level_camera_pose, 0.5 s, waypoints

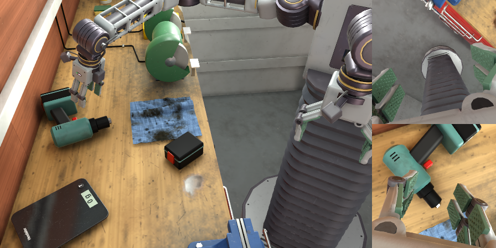R -321 646 850, -28 95 15, 49 1 87, 62. L 291 478 464, 0 100 0, -87 0 49, 112. Camera 807, 0 67 74, 100 0 0
R420661463472595515549501587062 L573620366500600500413500549112

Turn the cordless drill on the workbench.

R399674466463591519579521558062
